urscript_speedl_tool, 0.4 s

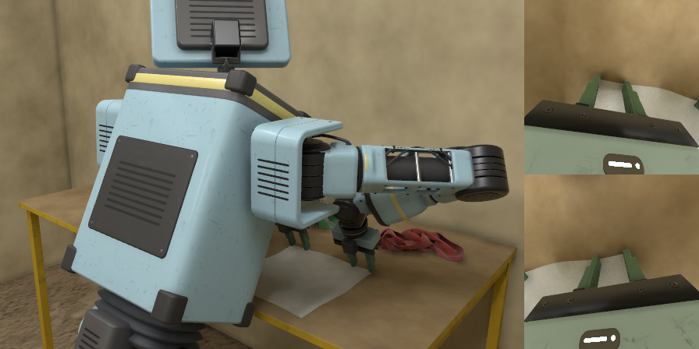R 264 550 1175, 28 90 33, 76 0 -65, 41. L 110 550 1311, 28 90 32, 76 0 -65, 40. Base. Camera 1366, 0 26 97, 100 -1 0

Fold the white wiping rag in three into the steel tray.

speedl(in_tool([0.000, 0.000, 0.000, -0.01, -0.01, 0.00]), a=5) # right
rq_move(167) # right
speedl(in_tool([-0.002, 0.000, -0.001, 0.00, -0.01, 0.00]), a=5) # left
rq_move(168) # left
set_base([0.000, 0.000, 0.000])
